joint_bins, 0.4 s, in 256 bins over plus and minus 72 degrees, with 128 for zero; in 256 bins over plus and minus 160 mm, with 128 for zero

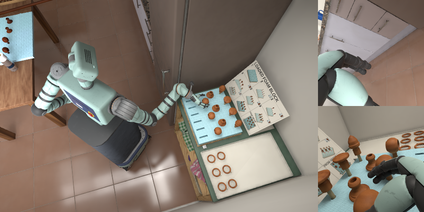R joints 19 12 19 99 -22 -98 162, 466 -546 950, 68 -57 -45, -65 -76 -3, 68, tips 13 -1 104, 20 79 105, 6 79 106. L joints -57 17 0 109 6 0 -6, 83 384 692, 17 29 -94, -98 8 -16, 81, tips 13 10 103, 18 -89 104, 3 -90 105. Torso joints 286. Base. Camera -207 -668 2216, 33 26 -91, 57 -82 -3

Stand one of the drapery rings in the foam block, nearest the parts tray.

131 128 130 133 130 124 123 215 128 128 128 128 128 128 128 128 128 128 128 128 128 128 128 128 255 128 128 128 128 128 128 128 128 128 128 128 128 128
